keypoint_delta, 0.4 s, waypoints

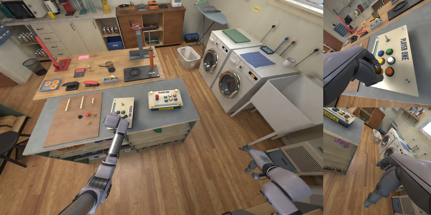R 459 661 81, 0 100 0, 20 0 98, 96, tips 15 -12 123, 26 105 124, 5 106 125, -16 106 122, -40 102 103. L -331 747 359, 1 100 1, 59 0 -81, 18, tips 16 -31 124, 22 -65 125, 5 -64 124, -12 -43 56, -28 -40 51. Base. Head 11 57. Camera 855, 0 84 54, 100 0 0

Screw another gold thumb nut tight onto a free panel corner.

R500500500500500500500500500 L527502499497499520498499476t501481493i499508498m500509496r500500500l500500500 B500500500 E499500
